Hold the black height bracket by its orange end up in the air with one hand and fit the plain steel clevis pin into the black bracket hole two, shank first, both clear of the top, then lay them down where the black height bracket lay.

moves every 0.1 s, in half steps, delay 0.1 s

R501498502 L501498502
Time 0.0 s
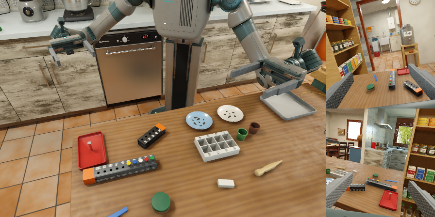C540 R414594434556507417417501444128e382620569 L565587380410507457457505590128e637636474

R501494502 L501494502
R501482502e499484498 L501482502e499484498
R501466502e499468498 L502466501e499466498
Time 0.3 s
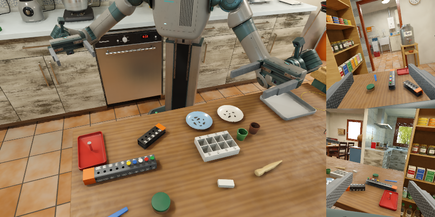C540 R414594434556507417417502444128e382620569 L565587380410507457457505590128e637636474

R501448502e499450498 L502448501e499450498
R501434504e495440497 L503434503e503440495
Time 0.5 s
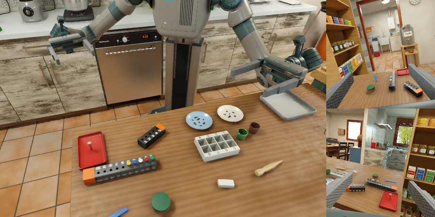C540 R414592434556507417417502444128e382618568 L565585379410507457457505590128e637634474

R501432504e495438497 L501432502e502440493
R501436502e497442497 L501436502e501442496
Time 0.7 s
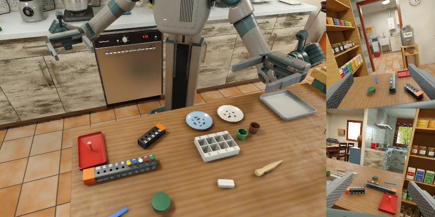C540 R414587434556507417417502444128e382613568 L565580380410507457457505590128e637629474

R501440502e499444496 L501442502e499444498
R502442501e499444496 L501442502e499444498
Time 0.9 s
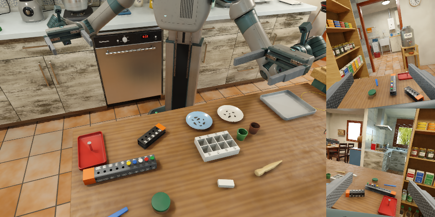C540 R414583434556507417417501444128e381608568 L565576380410507457457505590128e638624473

R502444501e499446498 L501444502e499446498
R502448501e501448498 L501446502e498448501
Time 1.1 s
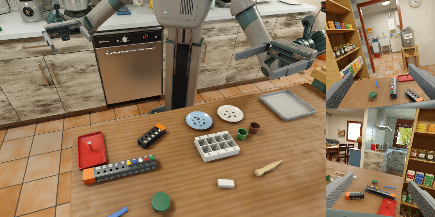C540 R413577434556507417417502444128e381603568 L565570379410507457457505590128e638619473

R501448502e501448498 L501448502e498448501
R501454502e506452498 L501454502e495450505
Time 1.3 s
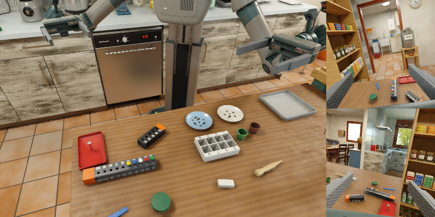C540 R414573434556507417417501444128e381599568 L565566379410507457457505590128e638615473

R501466502e506464500 L501468504e495462505
hold
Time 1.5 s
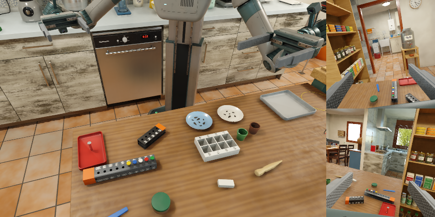C540 R414569434556507417417501444128e382595568 L565562379410507457457505590128e638611473

hold
L502496501
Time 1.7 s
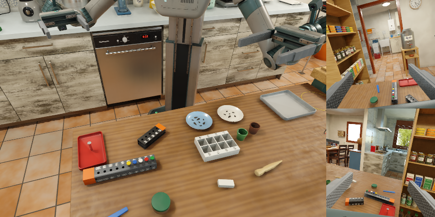C540 R414567434556507417417502444128e382592568 L565560380410507457457505590128e637608474

hold
hold
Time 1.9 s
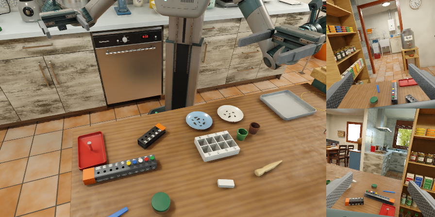C540 R414567434556507417417502444128e382592568 L565560380410507457457505590128e637608474

R501498504
R502500501500500500494 L499500502500500500495
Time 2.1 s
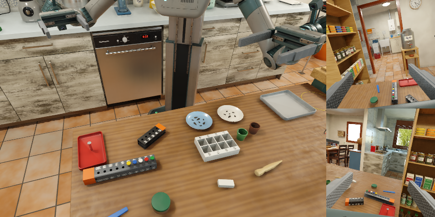C540 R414567433556507417417502444128e382592568 L565560380410507457457505590128e637608474

R506512486505504503500 L483514505503498495500
R514526467509508504487 L465534508507494490491
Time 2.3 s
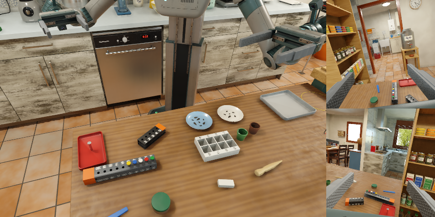C540 R414567434556507417417502444123e382592569 L565560380410507457457505590123e637608474

R523546442519512507500 L440558515514490484500
R528562423523516508488e462462440 L421578520519486478491
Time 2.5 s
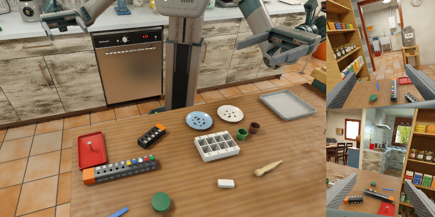C540 R415570430554510416416502446110e381591568 L562563380411511456456504590114e637608474

R533572410528520511500e470476417 L408592522522484473500
R534578405530522510488e497510399 L405596523523482473492e467520493
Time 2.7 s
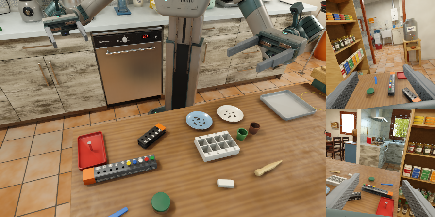C540 R417575424550518415414504450098e378588563 L555570381414519453452502588105e637609476

R531570412528520511500e531552389 L413588522522484475500e456522485
R530564421526520509500e575596381 L423578522521486478500e449522481
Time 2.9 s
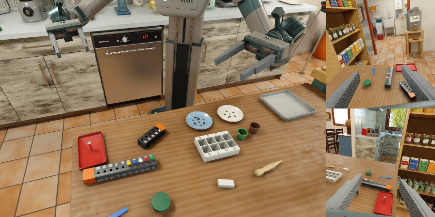C540 R420582416544526414411505455086e377588556 L547578383418529450448500586097e635610475

R527560426526518509488e616624372 L431572520517488479491
R530562423526518509500e645628359 L427574521518488476500
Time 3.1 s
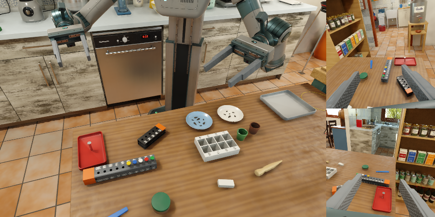C540 R422587409539533414408506460075e381594547 L541585384422537449445499583088e631613474

R531566419527520509488e655608350 L421582522520486476491
R535574411530522510500e655582350 L413588524522484473500
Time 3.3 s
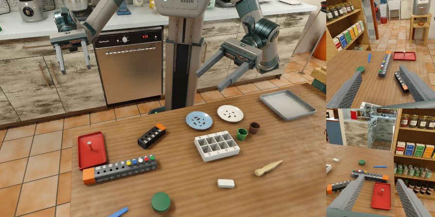C540 R424591405536538415407506464074e392605537 L536590385426543449443498582088e626614473

R535578409530522512488e646556355 L410594525523482473491
R537582409530522512500e637534366 L408596526523482473500
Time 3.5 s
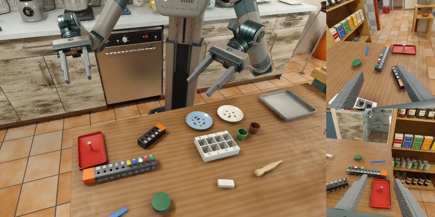C540 R427597397530546416405506469062e404613525 L529597387431551448439498579079e619617471

R536586413530522512494e634520377 L410600527523484473494
R533590418530522512500e645512387 L414604526523484473500
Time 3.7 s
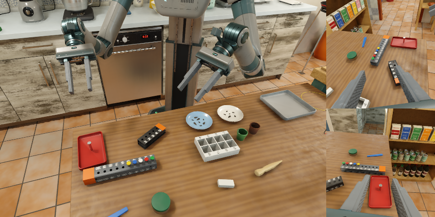C540 R429604389523553419403505476050e416616514 L522605389438559449435497576070e610619469

R531594425528520511500e656506396 L420606527522484473500
R529598434526518511500e652500412 L428608524520486476500
